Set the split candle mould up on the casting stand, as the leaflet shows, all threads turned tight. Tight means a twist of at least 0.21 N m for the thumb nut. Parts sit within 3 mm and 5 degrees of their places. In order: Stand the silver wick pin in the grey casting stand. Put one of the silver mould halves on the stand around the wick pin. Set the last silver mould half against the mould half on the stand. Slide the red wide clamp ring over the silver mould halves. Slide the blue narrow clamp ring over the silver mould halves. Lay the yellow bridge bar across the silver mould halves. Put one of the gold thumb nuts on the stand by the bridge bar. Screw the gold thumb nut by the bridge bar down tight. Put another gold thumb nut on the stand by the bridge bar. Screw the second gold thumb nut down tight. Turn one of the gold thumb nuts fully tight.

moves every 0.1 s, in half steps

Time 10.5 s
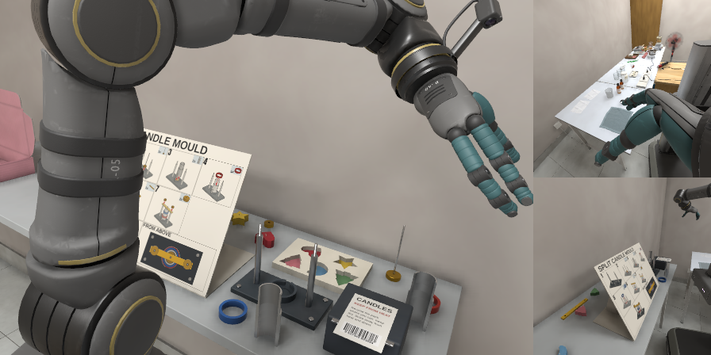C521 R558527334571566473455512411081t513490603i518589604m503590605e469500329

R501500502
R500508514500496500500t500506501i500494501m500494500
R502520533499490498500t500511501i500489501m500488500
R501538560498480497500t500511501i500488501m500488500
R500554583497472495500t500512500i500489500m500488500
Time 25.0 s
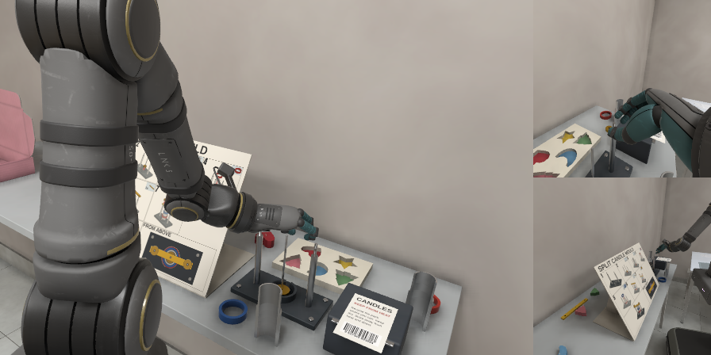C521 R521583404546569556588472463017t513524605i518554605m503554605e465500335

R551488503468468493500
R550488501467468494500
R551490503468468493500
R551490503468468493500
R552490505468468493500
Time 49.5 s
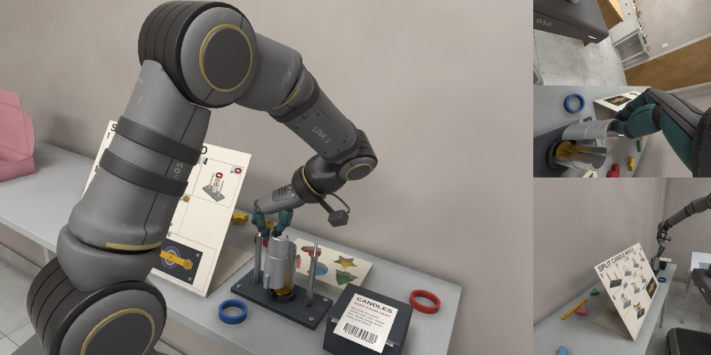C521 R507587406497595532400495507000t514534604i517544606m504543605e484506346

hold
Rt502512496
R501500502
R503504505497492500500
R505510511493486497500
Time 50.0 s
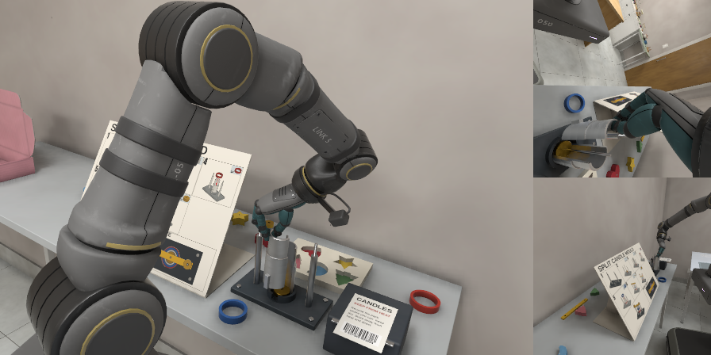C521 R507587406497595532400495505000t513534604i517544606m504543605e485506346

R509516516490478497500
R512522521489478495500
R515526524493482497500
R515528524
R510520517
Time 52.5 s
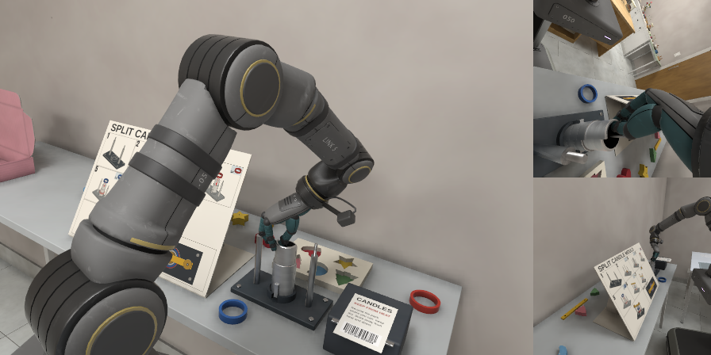C521 R511596412498597524400500493000t513534604i517543606m504543605e491513355

R500506500501502502500
R500512500
R500512500
hold
hold
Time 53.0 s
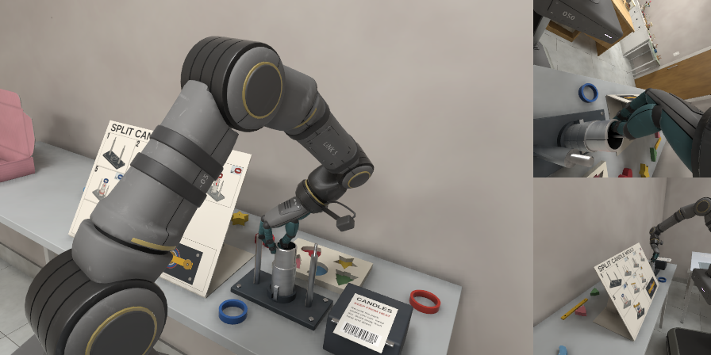C521 R511597412497597524400499494000t513534604i517543606m504543605e492514356

hold
Rt501506498i500494498m500499500
Rt500501500i500499500m500499500
Rt500499500i500501500m500501500
Rt500499500i500502500m500502500
Rt500498500i500505501m500503500
Rt500498500i500505500m500503500
Ri500506500m500503500
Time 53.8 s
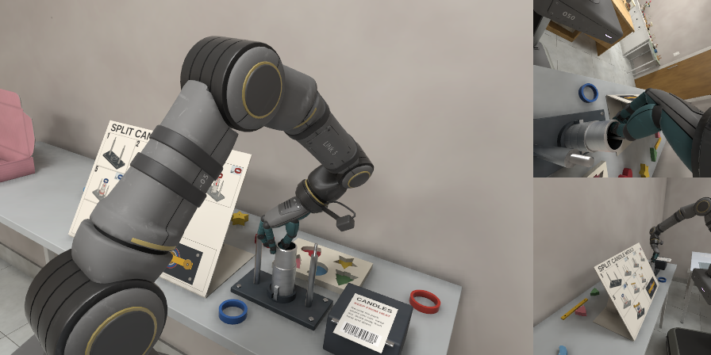C521 R511597412497597524400499494002t513531604i517545606m504546605e492514356

Ri500504500
R500500500i500504500m500501500
Ri500503500
Ri500503500
Ri500504500
Ri500504500
Ri500504500
Ri500504500
Ri500504500
Ri500504500
Ri500504500
Ri500504500
Ri500504500
Ri500504500
Ri500504500
Ri500504500
Ri500504500
Ri500504500
Ri500504500
Ri500504500
Ri500504500
Ri500504500
Ri500504500
Ri500504500
Ri500504500
Ri500504500
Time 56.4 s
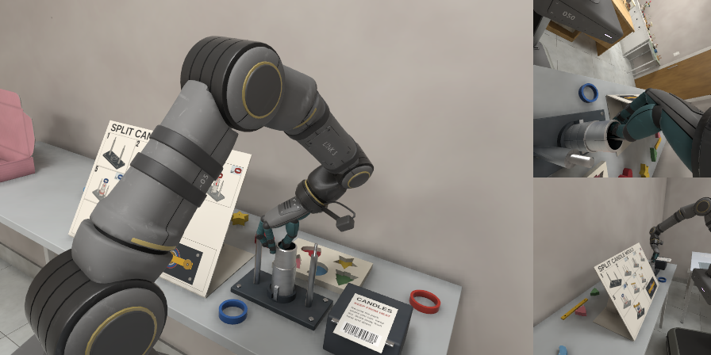C521 R511597412497597524400499494004t513530604i516545606m504548605e492514356

Ri500504500
Ri501504500
Ri501504500
Ri500504500
Ri500504500
Ri500504500
Ri500504500
Ri500504500
Ri500504500
Ri500504500
Ri500504500
Ri500504500
Ri500504500
Ri500504500
Ri500504500
Ri500504500
Ri500504500
Ri500504500
Ri500504500
R498498501i500504500
Ri500504500
Ri500504500
R500500500i500504500
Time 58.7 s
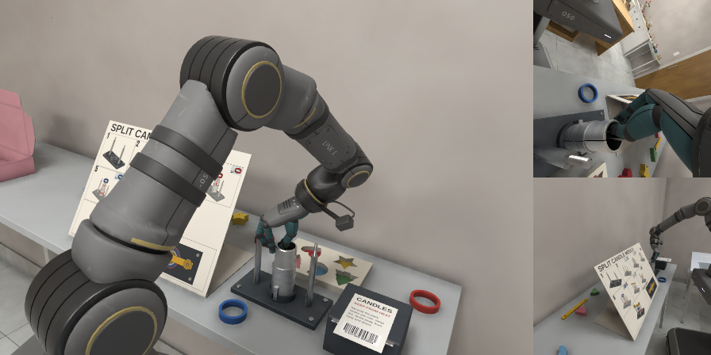C521 R511597412497597524400499494004t513530604i516545606m504548605e492513355

Ri500504500
Ri501504500
R500494497i501504500
R501480494i500504500
R505458489t500497500i500508501m500503500
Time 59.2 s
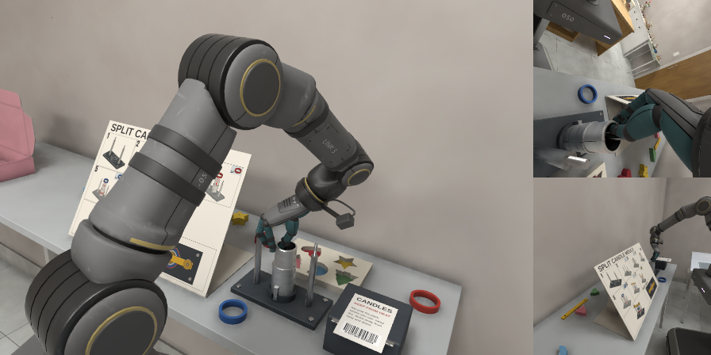C521 R511595412497597524400499493004t513530604i517545606m504548605e491513355

R510436480t500491500i500513499m500509500
R524430475500504503500t500485500i501517499m500514500
R540442474499514508500t500482500i501519498m500517500
R550464477496526515500t500481500i501520499m500519500
R553482482495534521500t500481500i500519500m500519500
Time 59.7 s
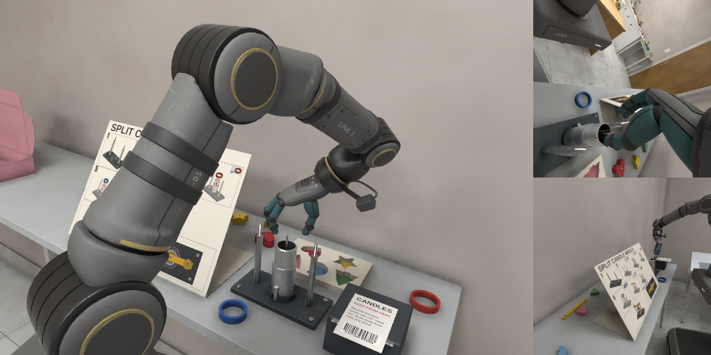C521 R518584407495597524400494503049t512508605i518570606m504570605e491511351

R550492484495538523500t500486500i500514500m500515500
R548496488496540522500
R548500488496542522500
R546502489495542523500m500501500
R546504489496542525500i500501500
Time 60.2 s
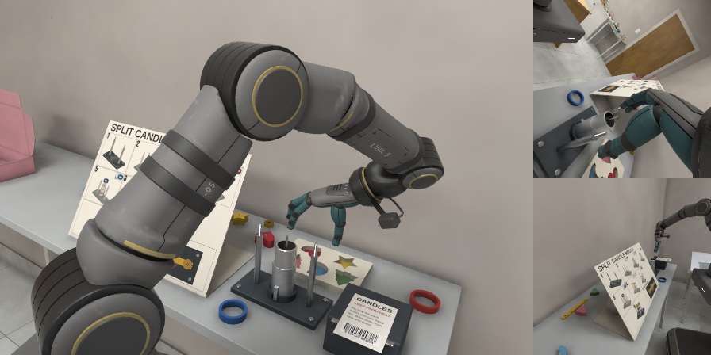C521 R528583404485596523408477533071t512497605i517580606m504581605e497514350

R547504491495542523500
R547506491496542522500
R547508491495542523500
R546508492496540522500
R547508491495540523500
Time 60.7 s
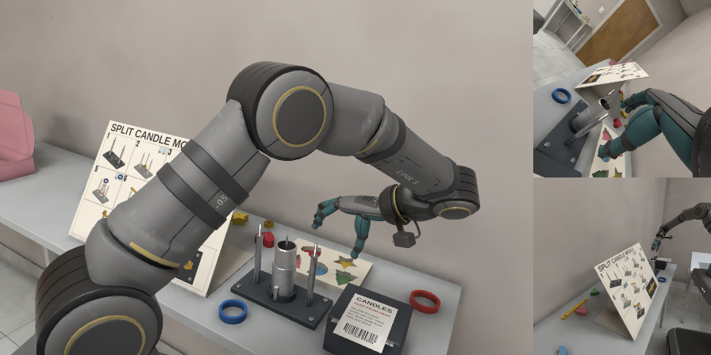C521 R537584402475593526428464560072t512497605i517581606m503581605e504518348

R546510492496542522500
R547510494495542523500
R547512494496542522500
R545510495495540523500
R544512493495542523500
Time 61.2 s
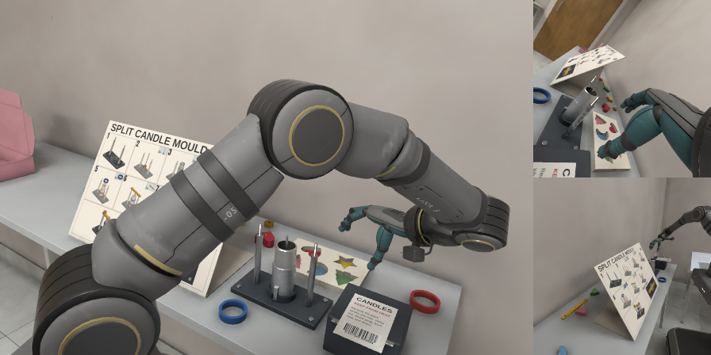C521 R547587401468589531457457580072t512497605i517581606m503581605e509522346

R544512493495542523500
R545514495496542522500
R545514495496540522500
R544514496496540522500
R544514496495542523500
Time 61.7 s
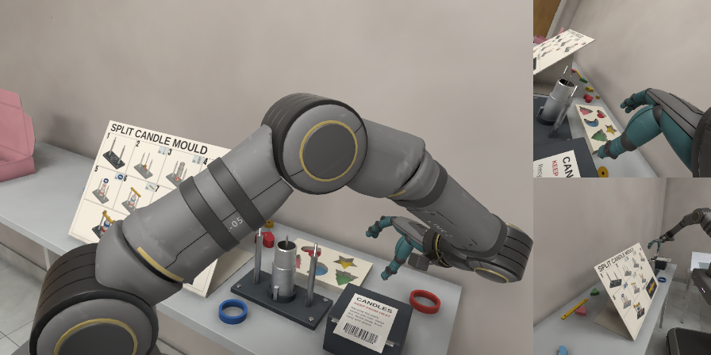C521 R557590399463585539492455589072t512497605i517581606m503581605e512525344

R544516496495542523500
R544516496495542523500
R544516496495542523500
R542516497495542523500
R542518497496542522500
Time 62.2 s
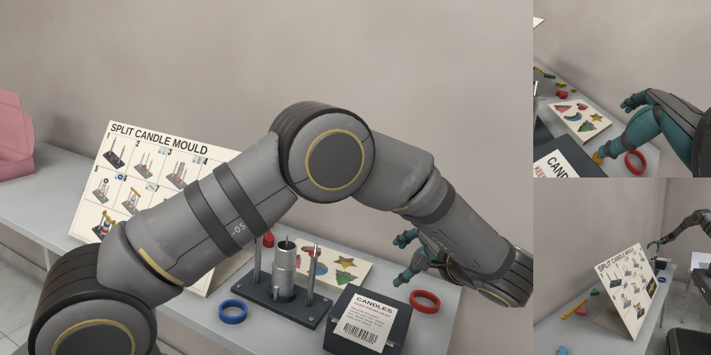C521 R566593399462579547528461588072t512497605i517581606m503581605e514526342

R542518497496540522500
R542518497495540523500e502506506
R542518497495540523500
R540518498495542523500
R540518498495542523500
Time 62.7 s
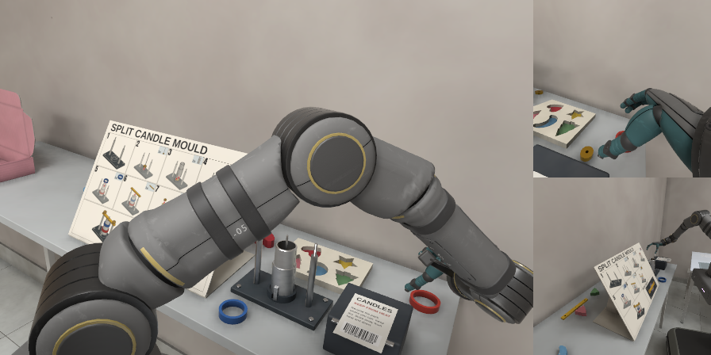C521 R576597398464575556559472575072t512497605i517581606m503581605e515528343

R540518498495542523500
R539520499495542523500
R540522501495542523500
R540522501496542522500
R548530505496536518500
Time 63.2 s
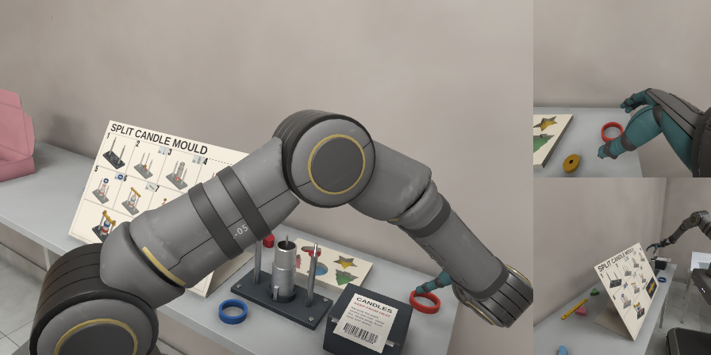C521 R585601398470571564583487554072t512497605i517581606m503581605e515529344

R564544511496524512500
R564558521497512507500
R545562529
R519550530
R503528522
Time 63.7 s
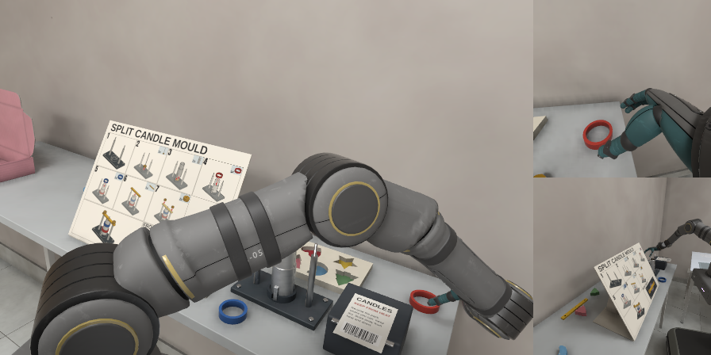C521 R594613403471570565588492547072t512497605i517581606m504581605e521541347

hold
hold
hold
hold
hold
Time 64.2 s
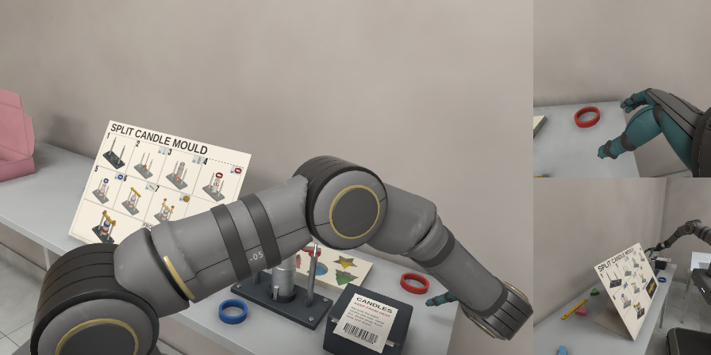C521 R594613404472570565588492547072t512497605i517581606m504581605e521542348

hold
hold
R499502520500498500500
R499506540500494500500
R498510563500492500500
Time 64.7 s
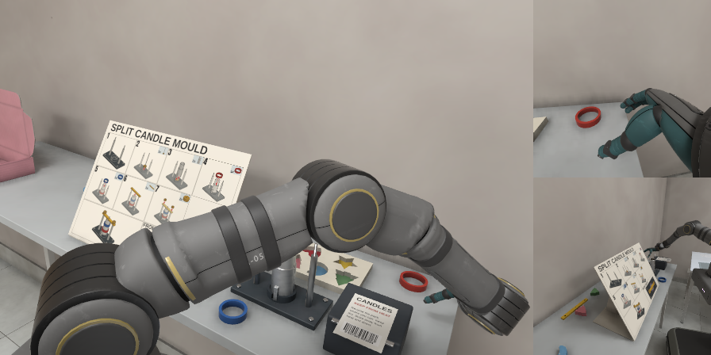C521 R594614408470570565587492549072t512497605i517581606m504581605e521543348

R498512573500490500500
R500512579500490500500
R498514577500490500500
R494520571500492500500
R489526560500494500500
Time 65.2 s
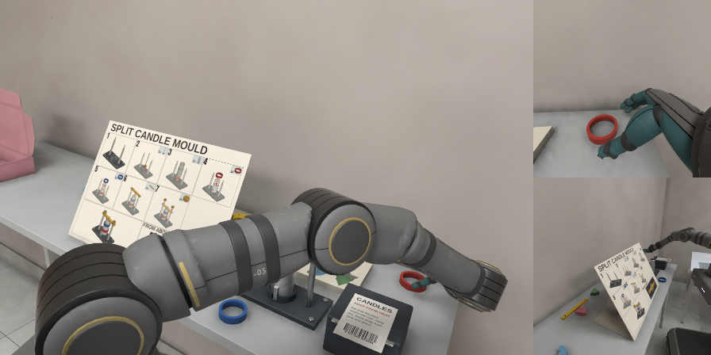C521 R593617424466571562583492555072t512497605i517581606m504581605e522555354

R485530545
R486530535
R487528526
R490522520
R493514510
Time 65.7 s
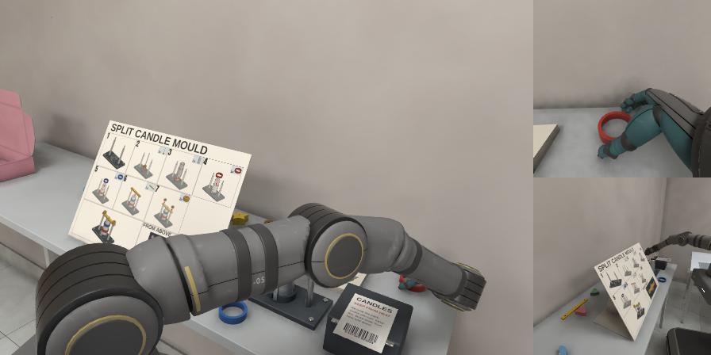C521 R591624430465570562583492556072t512497605i517581606m504581605e521561357

R496504505
hold
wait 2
Rt500504500i500496500m500495500
hold
Rt500504500i500496500m500495500
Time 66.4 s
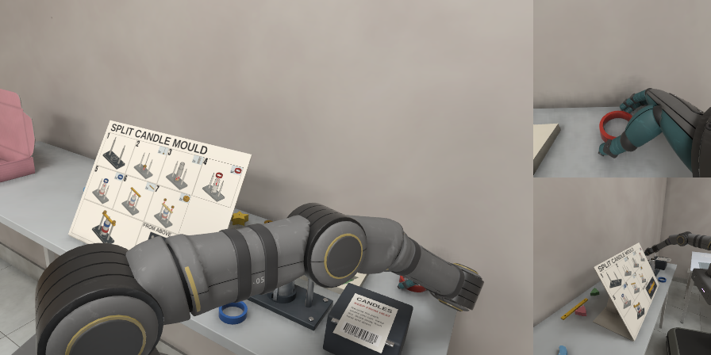C521 R590624431465570562583492556064t513501605i517577606m504577605e521561358

Rt500504500i500496500m500495500
Rt500504500i500496500m500495500
Rt500504500i500496500m500495500
Rt500504500i500496500m500495500
Rt500501500i500496500m500498500
Rt500499500i500496500m500501500
Rt500503500i500499500m500499500
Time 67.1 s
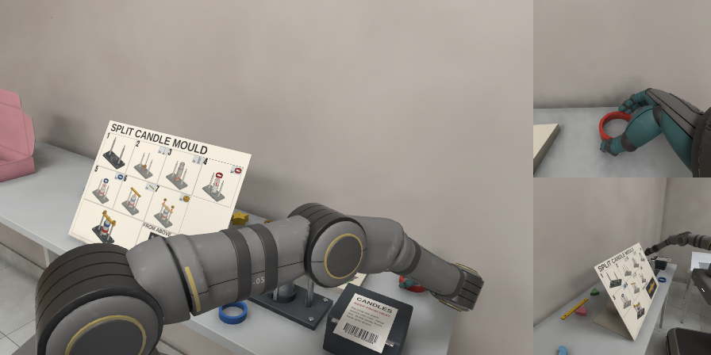C521 R590624431465570562583492556056t513503605i517571606m504572605e521561357

Rt500509500i500497500m500497500
Rt500515500i500494500m500495500
Rt500515499i500492499m500495499
Ri500491499m500494499
Rm500493499
Ri499495500m500492499
Rm500491499
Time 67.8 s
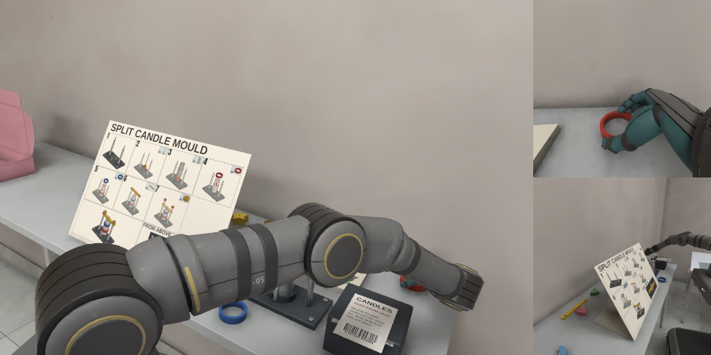C521 R590623431465570562583492556050t513508605i518567605m503573605e521561357

hold
R500496500
R500486500
R496470498
R491452491
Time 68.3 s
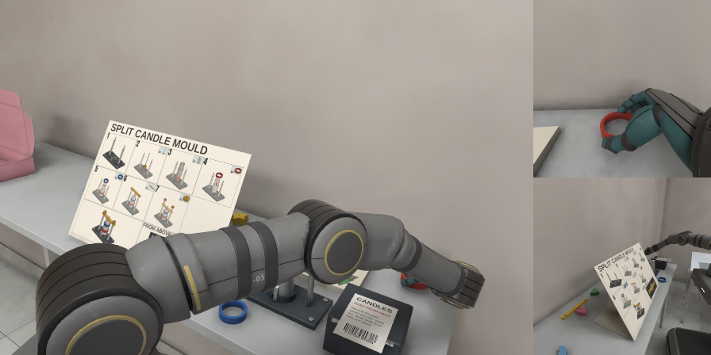C521 R590622430465570562583492556050t513508605i518567605m503573605e521559357

R481436480
R467426464e475396493
R459422453
R455422451
R461430456
